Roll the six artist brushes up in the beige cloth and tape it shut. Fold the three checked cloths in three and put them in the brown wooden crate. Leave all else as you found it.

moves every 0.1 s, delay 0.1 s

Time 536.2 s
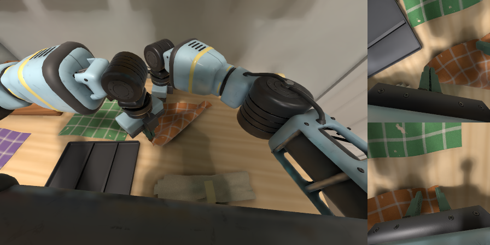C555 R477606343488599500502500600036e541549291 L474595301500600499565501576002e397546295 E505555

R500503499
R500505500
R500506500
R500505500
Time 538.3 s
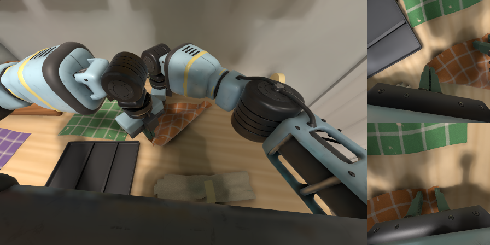C555 R477609343491600501502500600027e539551291 L474595301500600499565501576002e397546295 E505555

R500503499499500500495
hold
R500504500500500500496
hold
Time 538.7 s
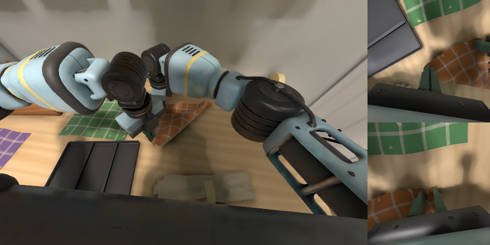C555 R477609342491600501502500600019e539551291 L474595301500600500565501576002e397546295 E505555

R500504500500500500495
hold
R500503500499500500496
hold
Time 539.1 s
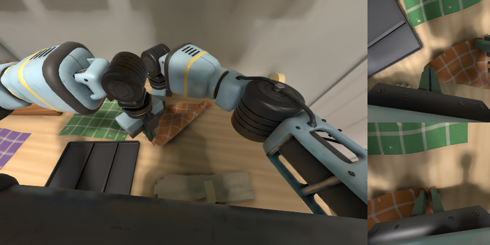C555 R477609342491600500502500600011e539551290 L474595301500600500565501576002e397546295 E505555

R500504500500500500497
hold
R500504500500500500497
hold
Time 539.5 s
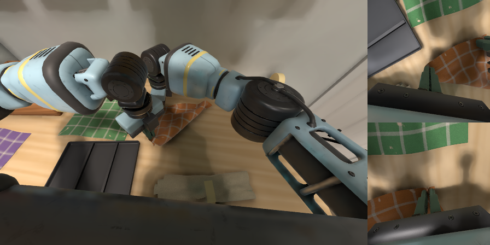C555 R477609342491600500502500600003e539551291 L474595301500600500565500576002e397546295 E505555

R501503501
hold
hold
R500504501
hold
hold
hold
R501503501
hold
hold
R500504501
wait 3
R501503501
hold
hold
R500504501
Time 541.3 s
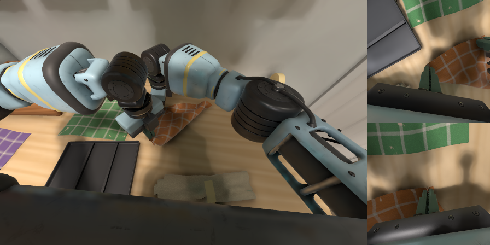C555 R477609342491600500502500600003e539551291 L474595301500600500565500576002e397546295 E505555

hold
hold
hold
hold
R501503501
hold
hold
R500504501
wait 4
R501503501
hold
hold
R500504501
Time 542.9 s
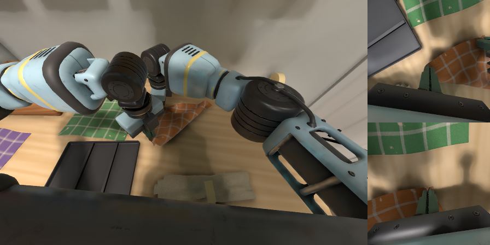C555 R477609342491600500502500600003e539551291 L474595301500600500565500576002e397546295 E505555

hold
hold
hold
hold
R501503501
hold
hold
R500504501
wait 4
R501503501
hold
hold
R500504501
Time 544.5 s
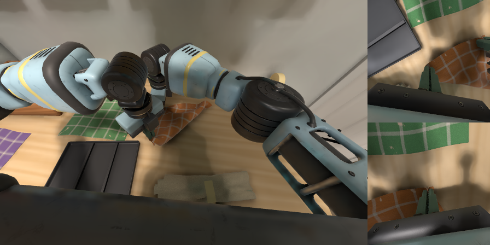C555 R477609342491600500502500600003e539551291 L474595301500600500565500576002e397546295 E505555

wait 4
R502500501500501500500 L500497500500501500500
R503496501500502500500 L500494500500502501500
R504491501501503501500 L501492500501502501500
R505489501501503501500 L501491500501502501500
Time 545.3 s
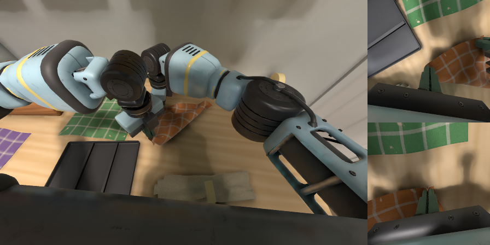C555 R478608342491600500504501600003e541550291 L474593301499600501566500575002e398545296 E505555

R506488501500503501500 L501489500501502501500
R505487500500503501500 L500489501500502501500
R505486500500504500500 L500489501501502501500
R506485500500505500500 L500489501501502501500
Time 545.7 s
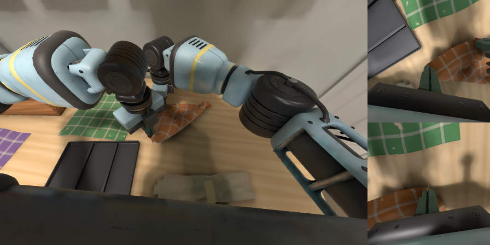C555 R480603342490600501508500600003e545548292 L474589302497600502568500573002e399542296 E505555

R508484499501507501500 L500487502501503501500
R512483498501509502500 L501486503502505501500
R515482497501510502500 L501484504503506501500
R516480497501512502500 L501483504503507501500
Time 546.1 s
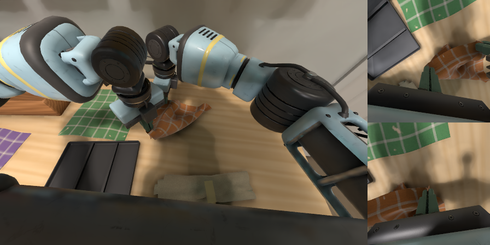C555 R483596341489599503518499598003e550546293 L474584302496600504572500570002e400540297 E505555

R517479497501513502500e526489502 L501483504502508501500
R517480497500514502500 L501482504502508501500
R518480497500514502500 L501482504503508501500e502481499
R518478496501514503500 L500482504503508501500
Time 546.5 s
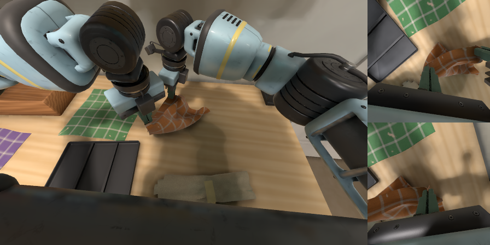C555 R491587340486599507539499592003e564541294 L475576304496599509580498560002e401533297 E505555

R519477496501514503500 L501481504503508501500
R519478496501514502500 L501481505503508501500e501481497
R519478497501515502500 L501480505503508501500
R519478495501515502500e521488496 L501480504503508501500e500481496
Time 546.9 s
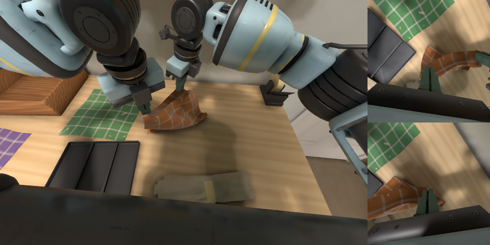C555 R499576338485598512557499582003e574538293 L475567306495599514587497550002e401525296 E505555

R517477491501516502500 L502482503503509501500e499479495
R514479485501517502500 L502484503504509500500
R513480482501517502500 L502485503504509500500
R513478483501517502500 L502484504503509500500
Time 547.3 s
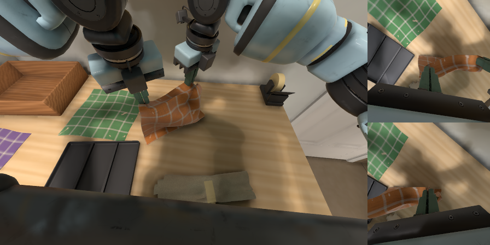C555 R506567333485597517576500565003e583533291 L476560308497598520592496538002e401519294 E505555

R514480483501517502500 L503484503503509500500
R514480483501517502500 L503484503503509500500
R513479483501516503500 L503484503503509500500
R512480484500516502500 L502485502503509500500
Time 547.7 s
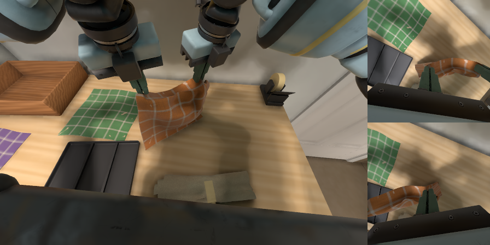C555 R512558326487596523590502544002e589529289 L477553309499597524597494525002e402517293 E505555

R512481484501516502500e512486493 L502486502503509500500
R512482484501515502500 L502486503503508499500
R511483485501514502500 L502487502503508499500
R509485486501513501500e509483492 L502488502503507500500
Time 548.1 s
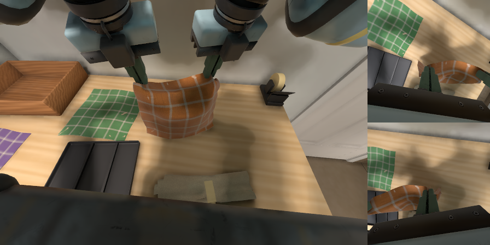C555 R518550319489596527597505523002e594524286 L478546310503596528599493512002e401515293 E505555

R507488487501511501500e508477490 L502491502502507500500
R505490487501510501500 L503493501502507499500
R503492488501509502500 L502494501502506499500
R503493489502508502500 L502494501502505499500
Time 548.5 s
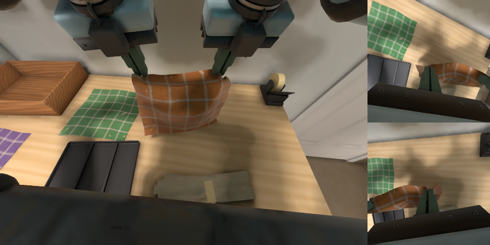C555 R520545313492595531600506506002e596517283 L479543310507595531600492501002e401514292 E505555

R503494490502508501500 L502494501502505499500
R503494490501507501500 L502495501501505500500
R502494491501506501500e502490495 L501496501501505500500
R502495493501505500500e501487494 L501497501501504500500
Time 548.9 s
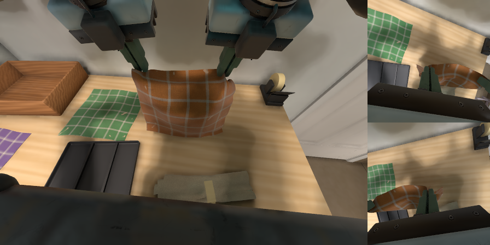C555 R522542309494594534600509495002e598513281 L480540311510594532599492494002e401514292 E505555

R501497496500504500500e502492496 L501498500
hold
R500500500500500500500
hold
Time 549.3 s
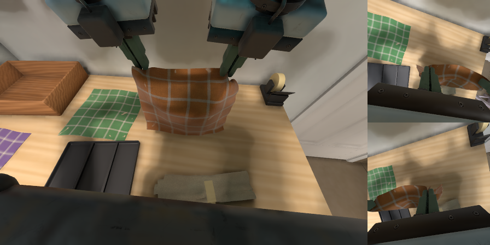C555 R522541307495594534599509491002e598511280 L480540311511594533599492491002e401514292 E505555

hold
hold
hold
hold
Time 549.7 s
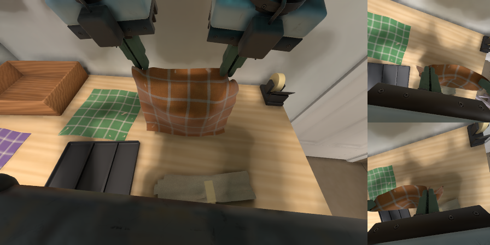C555 R522541307495594535599509491002e598511280 L480540311511594533599492491002e401514292 E505555

hold
hold
hold
hold
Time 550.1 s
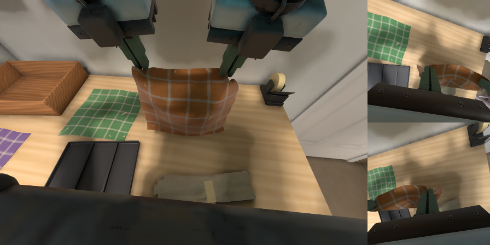C555 R522541307495594535599509491002e598511280 L480540311511594533599492491002e401514292 E505555

hold
hold
hold
hold
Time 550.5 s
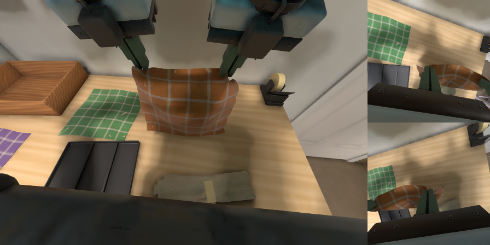C555 R522541307495594535599509491002e598511280 L480540311511594533599492491002e401514292 E505555

hold
hold
hold
R500501500
R500505497499500500500 L499504496499500500500
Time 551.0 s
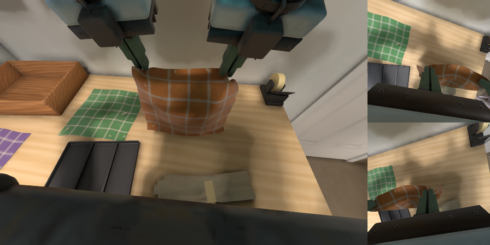C555 R522541307495594535599509491002e598511280 L480540311511594533599492491002e401514292 E505555

R499508493498500500500 L499508493498501500500
R499510491497500500500 L499510491497501500500
R499510491497500501500 L499510491497500500500
R499511491497499501500 L499511491497500500500e496502499
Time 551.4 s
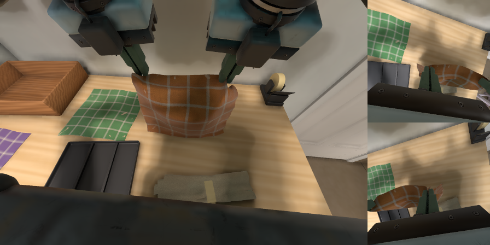C555 R522545304495595532599508491002e598513281 L480543308511595530599491491002e400516292 E505555

R499510492497499500500 L499511492497500500500
R500511499497500500500 L500511499497500500500
R500513506497500500500 L501513507497500500500
R501513511497500500500 L501513511
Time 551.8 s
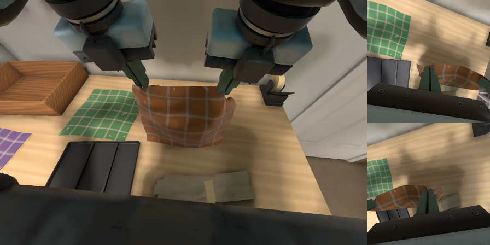C555 R521550303494596528599509491002e599516282 L479548307511596526599491491002e399518293 E505555

R501513512 L501513511498501500500
R501514513498500500500 L501514512
R501515514 L501516514499500501500
R501516515499500500500 L501517515499500501500
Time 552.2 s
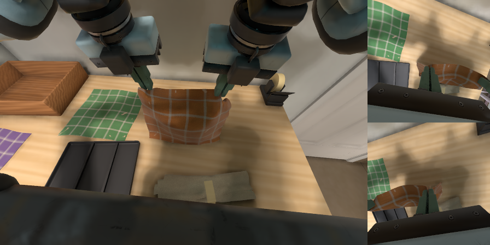C555 R522556308494597524599508491002e599521283 L480554312511597523599491491002e400522294 E505555

R502516515499500499500 L502516516499500501500
R501517516498500499500 L501517516498500501500
R501516516 L501517515
R501517516499500500500 L501517516499500501500
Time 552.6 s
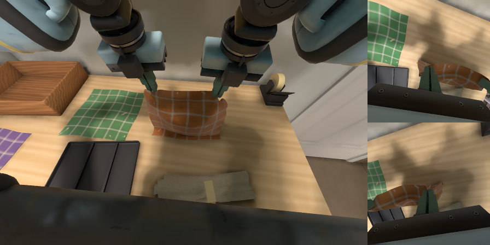C555 R522563315495597522599507491002e598525285 L480561318509597520599492491002e401527296 E505555

R501516516499499500500 L502517516
R501517516499500499500 L502518516499500501500
R502517517499500499500 L501517517e504506503
R501517517e497506503 L501517517499500500500e504506502
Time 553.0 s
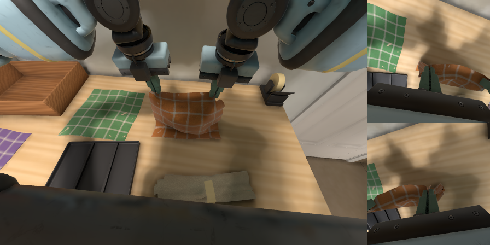C555 R523570322496598520599506491002e596530286 L481569325508598519599494491002e403531297 E505555

R501517517499500500500 L501517517
R502517517 L502518516499501501500
R502518517499500500500 L501518516
R501517516498500499500 L502517516499500501500
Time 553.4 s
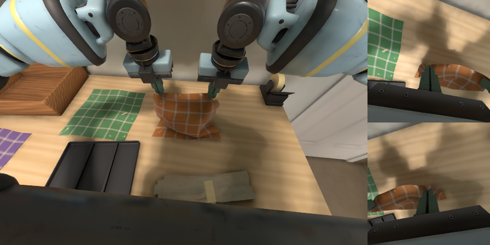C555 R524578329496598519599506491002e595533287 L482576333507598517599494491002e406534299 E505555

R501516516498500499500 L501516516498500501500
R501516516498500500500 L501517517498500501500
R501516516498500500500 L502516517498500501500
R501516517498500500500 L502516516498500501500
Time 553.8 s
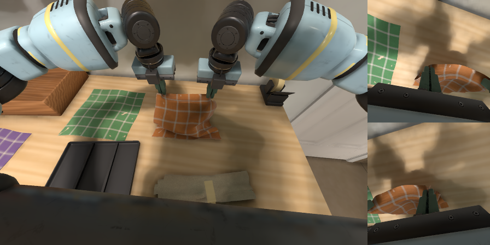C555 R524585336497599515600505491002e591537289 L483584340506599514599495491002e410538301 E505555

R502516517498500499500 L501516516498500500500
R501516516498500499500 L501517516498500500500
R501516516498500500500 L501517516498500501500
R501516516497500500500 L501516516498500501500
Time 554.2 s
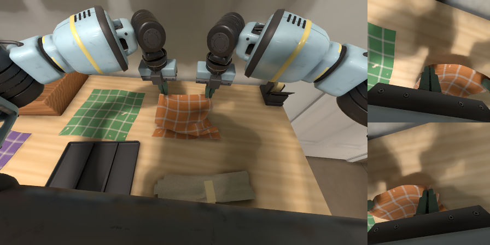C555 R525592343498599512600503491002e587541291 L483590347505599511600496491002e415542302 E505555

R502514517497500500500 L501515516498500501500e514503504
R501514517497500499500 L501514517497501501500
R501514517497500499500e483503503 L502513517497501501500
R501513516497500500500 L502515516497500501500
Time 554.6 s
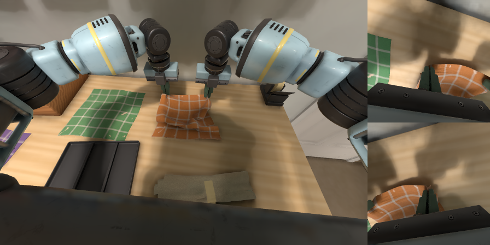C555 R525598351498600507600502491002e579544292 L484597354504600506600497491002e421544304 E505555

R501513516498500500500 L501514516498500501500
R501511514498500499500 L501511513499500501500
R501508511 L501508510499500501500
R500506509499500499500 L501506509499500501500
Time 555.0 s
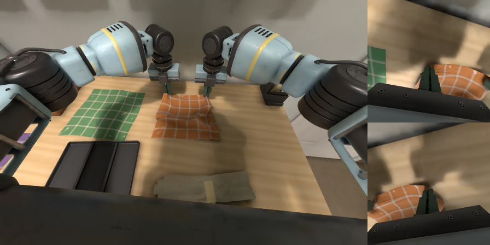C555 R526603357499600503600501491002e572546294 L484602360502600503600498491002e429546305 E505555

R500506509499500500500 L501506509499500501500
R501506510498500500500 L501507510499500501500
R501506509 L501507509499500501500
R500504505 L500504505499500501500
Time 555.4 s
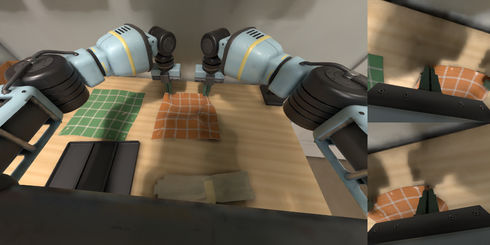C555 R526606361499600500600501491002e564547294 L485605365501600501600499491002e435548305 E505555

R500501501500500499500
R500500500 L500500500
hold
hold
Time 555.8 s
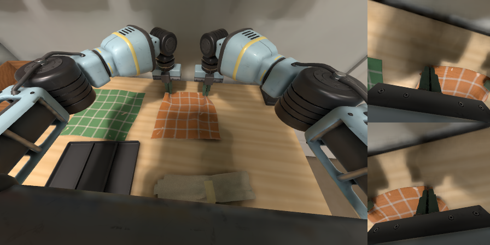C555 R526607362500600500600500491002e563547294 L485605365500600500600500491002e436548305 E505555

R501500500500500500508 L500500500500500500510
R502500500500500500519 L499500500500500500520
L498500500
R501501500500500500511 L498501500500500500510
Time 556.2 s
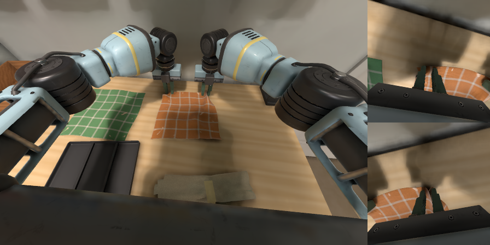C555 R527607362500600500600500491021e563547294 L485605365500600500600500491022e436548305 E505555

R502501500
R502499500 L499499499499501501500
R501491498500496500500 L498492498499504501500
R501483497500492500500 L499484497500507500500
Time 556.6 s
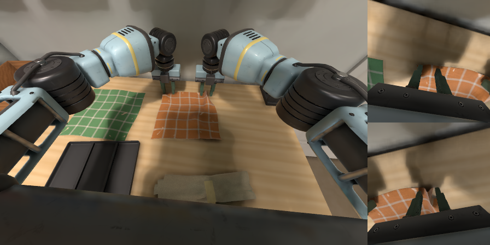C555 R527606362500600500600500492032e564547294 L484605365500600499599500490031e436547305 E505555

R501479496500491500500 L499480497501509499500
R501480496499490500500 L499481497500510500500
R501488496499486500500 L499488496500513500500
R499495495500483500500 L501496494500517500500
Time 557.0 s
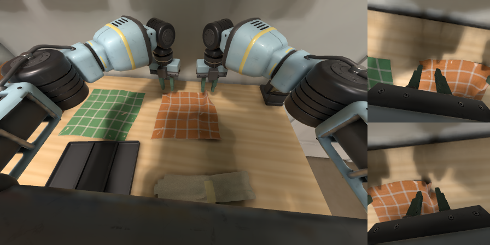C555 R528598360500600500600500507032e567543294 L484597364500600500597500476031e433544305 E505555

R499499494500481500500e509497500 L500500493500518500500e493497499
R499500494500480500500e508497499 L500500493500518500500
R499500494500480500500 L500499493500518500500
R498500494500480500500 L501499493500518500500
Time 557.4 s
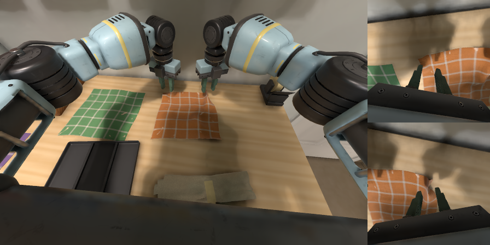C555 R527597358500600500594500535032e571542294 L484597361500600500587500451031e430543305 E505555

R499500494500481500500 L500500493500518499500
R499499493500481500500 L500499493500519499500
R499499493499480500500 L500499493500518500500
R499500494499480500500 L501499492500518500500
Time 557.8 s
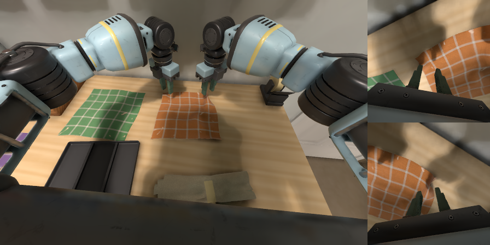C555 R527597355500600500579500561032e573543293 L484596358500600500570500429031e427543305 E505555

R499500494500481500500 L500500492500518500500
R499499494500481500500e506497499 L500500493500518500500
R499499494500480500500e505496499 L501499493500518500500
R499499494500480500500 L501499493500518500500
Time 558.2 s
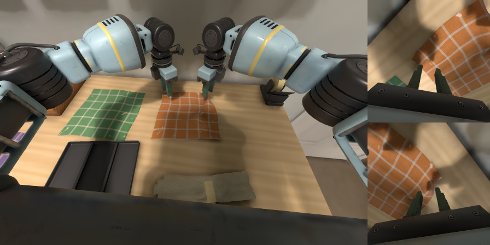C555 R526597352500600500558500581032e576542293 L484596354500600500549500413031e424544304 E505555

R499500494500481500500 L500499493500518500500
R499500494500481500500 L500500493499518500500
R499500494500480500500 L500499493500519500500e496497500
R499500494499480500500 L501499493500519500500e495496499
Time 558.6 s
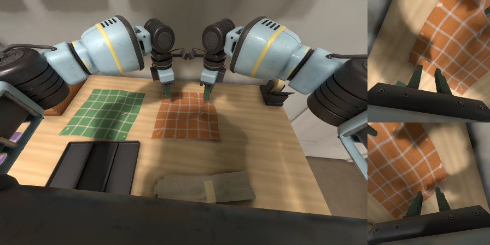C555 R526597350500600501532499595032e578543293 L484596351500600500523500403031e423543304 E505555

R499499494499481500500 L500499493500518500500
R498498494500482500500 L500499494500516500500
R499500496500489500500 L500500496500510500500
R500501499500496500500
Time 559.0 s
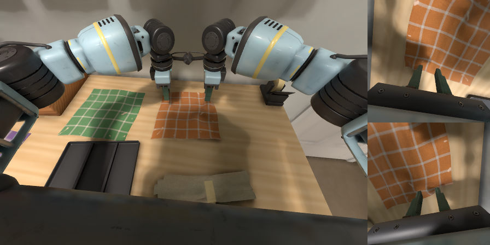C555 R525596347500600500505500600032e579543293 L484596349500600500498500400031e421543304 E505555

hold
R500500500
R501500501 L500501500
R504502506 L500504499
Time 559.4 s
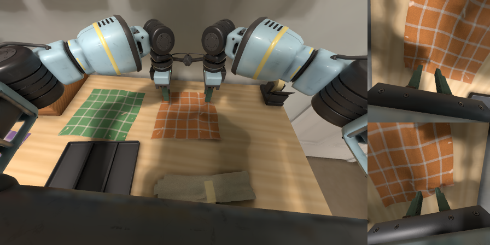C555 R525597347500600500503500600032e579543293 L484596348500600500497500400031e421543304 E505555

R507505512 L500508499
R509507514 L500510500
R510507515 L500510500
R509507515 L501509499
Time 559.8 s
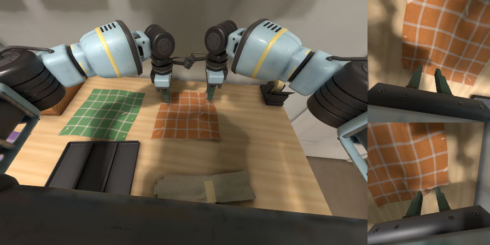C555 R529599353500600500504500600032e577544293 L484600348500600500497500400031e421545304 E505555

R508507514500501500500 L500509499
R505509509e495501500 L500509500
R502511504 L500508500
R500511501 L500508500
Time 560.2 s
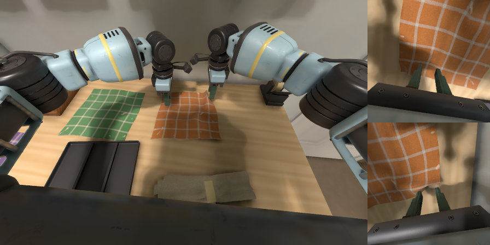C555 R531603357500600500504500600032e574545293 L484603348500600500497500400031e421547304 E505555

R499511500 L500508500
R499512500 L500508500
R500511500 L500507500
R501506500 L500504500
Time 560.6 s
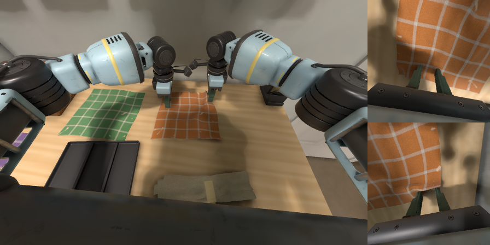C555 R531608357500600500504500600032e574548293 L484607348500600500497500400031e421549303 E505555

R500502500
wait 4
R500501500 L500501500
hold
R500502500 L500502500
